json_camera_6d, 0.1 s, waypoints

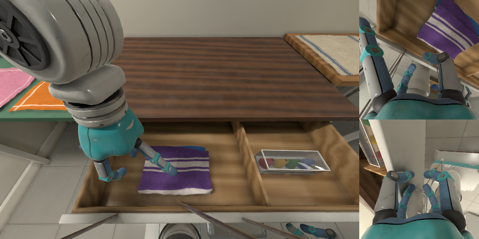R 273 268 272, 0 8 100, -72 69 -6, 30, tips 0 -22 123, 22 0 123, 0 21 123, -22 0 123. L -104 84 241, -5 74 68, 25 -65 72, 24, tips 0 19 123, 96 0 108, 0 -19 123, -95 0 110. Base. Head -1 56. Camera 1158, 0 -56 -83
{"right": {"position": [0.273, 0.268, 0.272], "rotation": [0.693, 0.719, -0.061, -0.721, 0.690, -0.058], "gripper": 0.030, "thumb": [0.000, -0.022, 0.123], "index": [0.022, 0.000, 0.123], "middle": [0.000, 0.021, 0.123], "ring": [-0.022, 0.000, 0.123]}, "left": {"position": [-0.104, 0.084, 0.241], "rotation": [-0.967, -0.206, 0.149, 0.249, -0.645, 0.722], "gripper": 0.024, "thumb": [0.000, 0.019, 0.123], "index": [0.096, 0.000, 0.108], "middle": [0.000, -0.019, 0.123], "ring": [-0.095, 0.000, 0.110]}, "base": [0.000, 0.000, 0.000], "head": [-0.011, 0.974]}

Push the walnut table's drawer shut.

{"right": {"position": [0.273, 0.268, 0.274], "rotation": [0.694, 0.718, -0.052, -0.720, 0.692, -0.050], "gripper": 0.030, "thumb": [0.000, -0.021, 0.123], "index": [0.022, 0.000, 0.123], "middle": [0.000, 0.021, 0.123], "ring": [-0.021, 0.000, 0.123]}, "left": {"position": [-0.104, 0.084, 0.241], "rotation": [-0.967, -0.206, 0.149, 0.249, -0.645, 0.723], "gripper": 0.025, "thumb": [0.000, 0.019, 0.123], "index": [0.096, 0.000, 0.109], "middle": [0.000, -0.019, 0.123], "ring": [-0.096, 0.000, 0.108]}, "base": [0.000, 0.000, 0.000], "head": [-0.020, 0.972]}
